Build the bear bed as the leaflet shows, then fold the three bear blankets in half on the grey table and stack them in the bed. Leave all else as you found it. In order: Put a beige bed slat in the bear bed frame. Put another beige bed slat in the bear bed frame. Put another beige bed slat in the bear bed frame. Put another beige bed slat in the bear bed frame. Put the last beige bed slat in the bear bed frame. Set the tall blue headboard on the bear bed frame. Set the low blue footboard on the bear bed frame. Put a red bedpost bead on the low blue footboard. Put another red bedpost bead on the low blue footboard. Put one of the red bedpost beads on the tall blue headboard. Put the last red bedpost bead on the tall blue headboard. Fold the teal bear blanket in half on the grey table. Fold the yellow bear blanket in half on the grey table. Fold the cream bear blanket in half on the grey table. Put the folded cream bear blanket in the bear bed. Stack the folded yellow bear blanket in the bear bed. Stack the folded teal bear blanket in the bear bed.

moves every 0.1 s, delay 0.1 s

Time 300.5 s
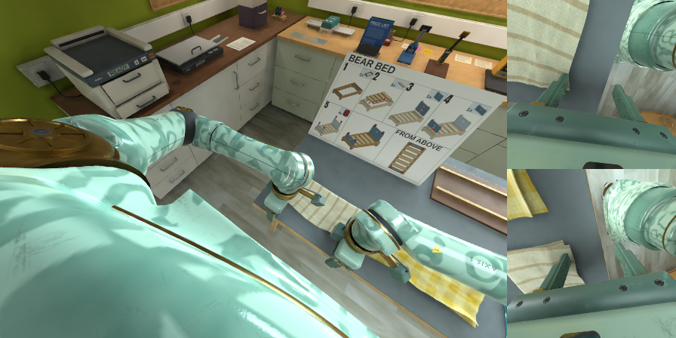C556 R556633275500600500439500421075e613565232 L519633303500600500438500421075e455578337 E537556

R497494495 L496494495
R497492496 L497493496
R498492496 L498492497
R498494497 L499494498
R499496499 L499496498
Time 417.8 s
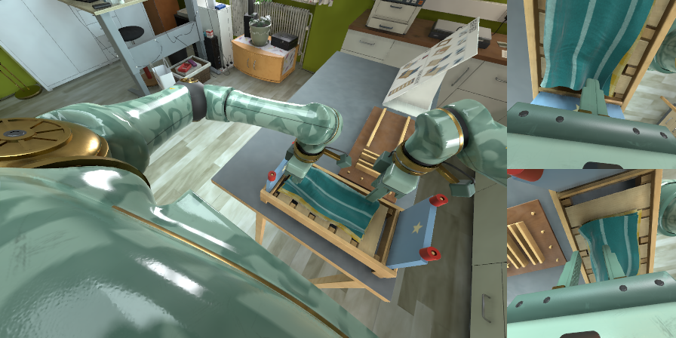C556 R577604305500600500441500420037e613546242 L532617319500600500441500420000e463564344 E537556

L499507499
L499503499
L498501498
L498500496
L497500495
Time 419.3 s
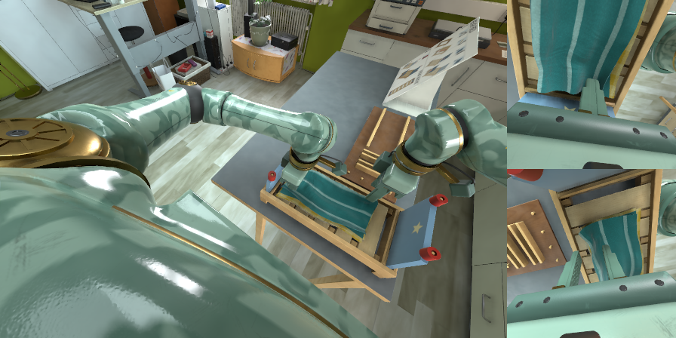C556 R577604305500600500441500420037e613546242 L529618315501600500441500419000e461565343 E537556

L505475499e508486504
L506473499
L505476499
L504481500
L503489500
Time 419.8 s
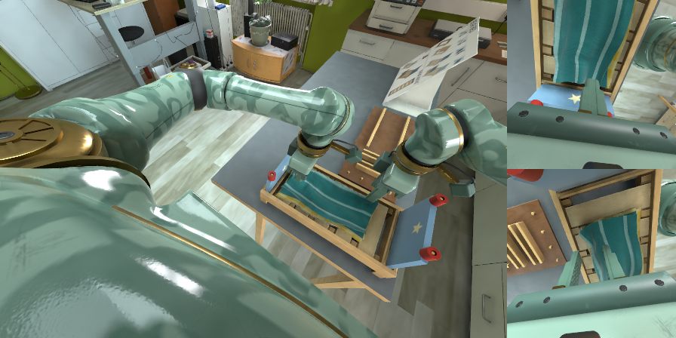C556 R577604305500600500441500420037e613546242 L532606315501600500441500419000e465557346 E537556

hold
hold
hold
R499496499500500500540 L499497499500500500540
R498490498500500500540 L499492498500500500540
R497482497500500500540 L499486498500500500540
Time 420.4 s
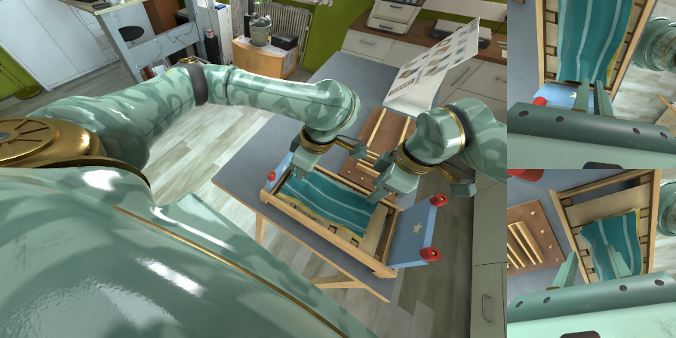C556 R577603305500600500441500420063e613546242 L532603315500600500441500419025e466555346 E537556

R495475495500500500534 L499480497500500500540
R494469492 L498474496500500500540
R493466490 L497472494500500500532
R491467485 L495472493
R489470479 L492472492e499480502
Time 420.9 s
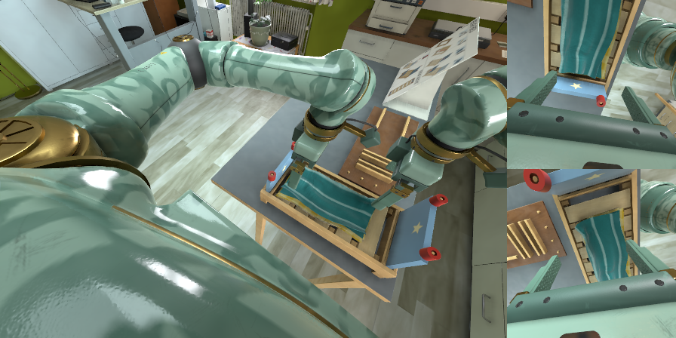C556 R574588301500600501441500419110e614538242 L531591313500600500441500420110e467545348 E537556

R488475474 L488474490
R487479471 L485476488
R487482469499501500500 L483478488
R487482468 L482479487500501500500
R487482468 L482479487
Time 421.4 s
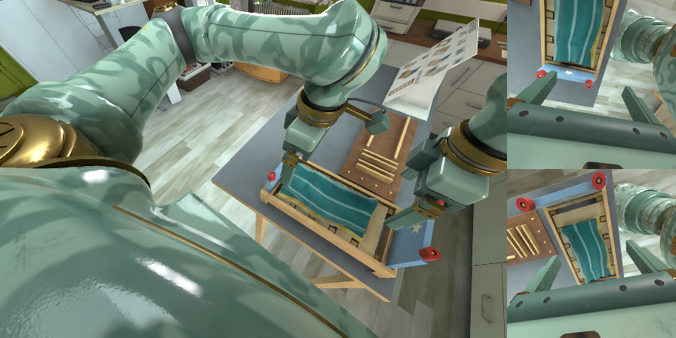C556 R567576287500600500440500420110e618532236 L524578308501600501441501420110e464534349 E537556

R486483468 L482479487
R486483468 L482479487499500501500
R487483468 L482480487
R489484471 L483482489
R490487475 L486485490
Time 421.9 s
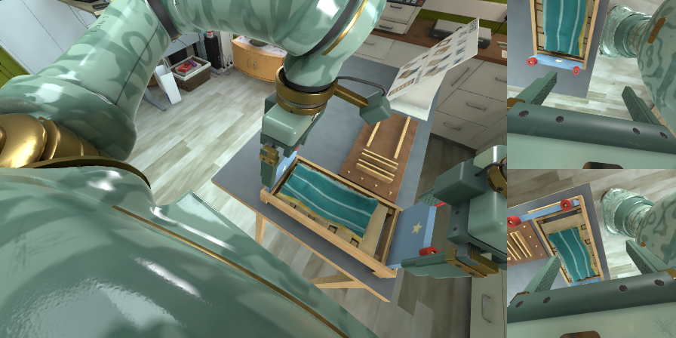C556 R561566269500600501440501420110e620528231 L514567301500600500440500420110e459523348 E537556

R492491483 L490489493e498493498
R495494490 L494493496500501500500e498496499
R498497495 L497497498e498498500
hold
hold
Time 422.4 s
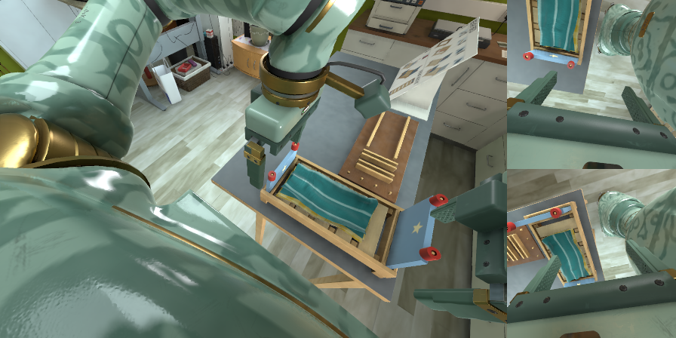C556 R558563263500600500440500420110e620526230 L510563299500600500439500420110e457518348 E537556

hold
hold
hold
hold
hold
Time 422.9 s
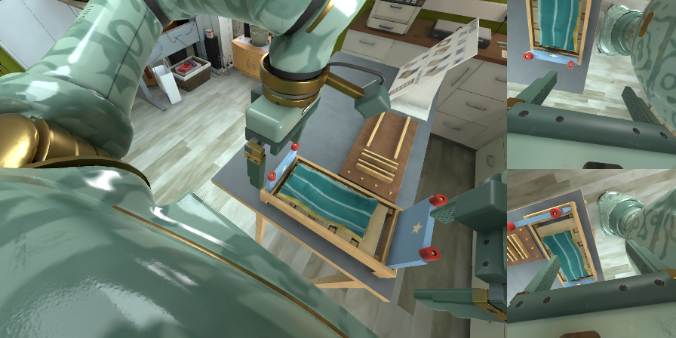C556 R558563263500600500440500420110e620526230 L510563299500600500440500420110e457519348 E537556

hold
hold
hold
hold
hold
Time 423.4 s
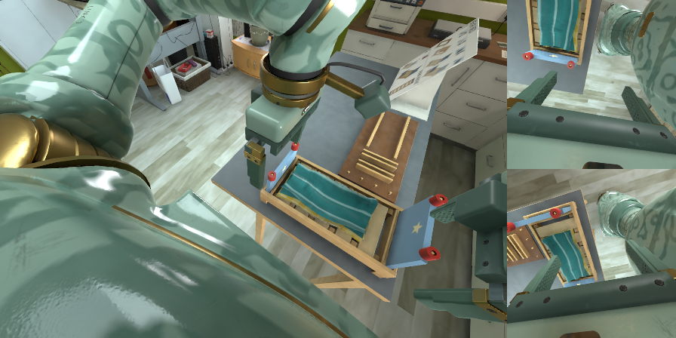C556 R558563263500600500440500420110e620526230 L510563299500600500440500420110e457519348 E537556

done
